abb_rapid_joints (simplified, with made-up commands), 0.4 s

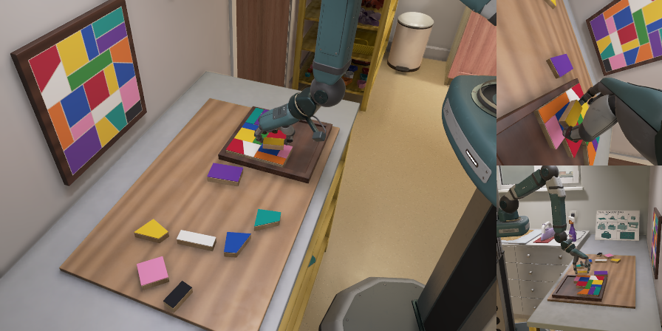R joints 29 54 125 -42 -32, 465 -233 80, -2 -36 -93, 100 -7 0, 33, tips 15 13 124, 15 79 125, 6 44 65. Torso joints 763. Base. Camera 492 621 746, 3 -75 -66, -100 -5 0
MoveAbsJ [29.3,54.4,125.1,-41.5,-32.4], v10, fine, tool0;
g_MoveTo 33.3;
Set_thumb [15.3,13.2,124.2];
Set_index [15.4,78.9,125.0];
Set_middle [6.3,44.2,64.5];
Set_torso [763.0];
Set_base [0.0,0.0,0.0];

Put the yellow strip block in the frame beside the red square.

MoveAbsJ [41.2,55.9,120.5,-37.6,-30.9], v300, fine, tool0;
g_MoveTo 18.4;
Set_thumb [15.2,19.6,124.2];
Set_index [15.0,72.8,125.3];
Set_middle [6.3,44.3,64.5];
